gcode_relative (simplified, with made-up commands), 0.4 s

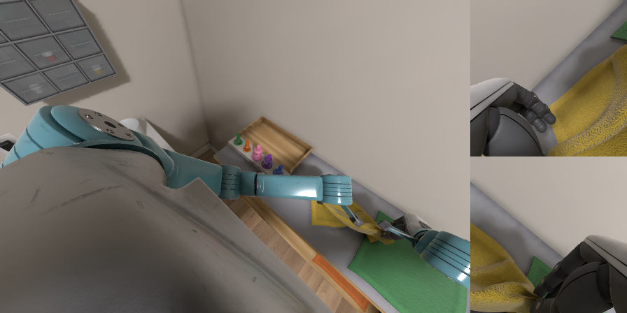R 490 -214 61, 0 0 -100, 99 -13 0, 3, tips 14 34 125, 20 52 126, 4 51 126. L 485 -28 33, 0 0 -100, -100 2 0, 50, tips 15 -15 125, 21 -79 126, 4 -79 126. Base. Camera 101 51 583, 41 41 -82, 71 -71 0

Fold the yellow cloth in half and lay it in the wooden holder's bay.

T1 G91 G1 X0.0 Y0.0 Z0.0 A0.0 B0.0 C0.0 S0.0
T1 M100 (index) -0.2 -1.0 0.0
T2 G91 G1 X0.4 Y-1.5 Z-24.0 A0.0 B0.0 C0.0 S49.8
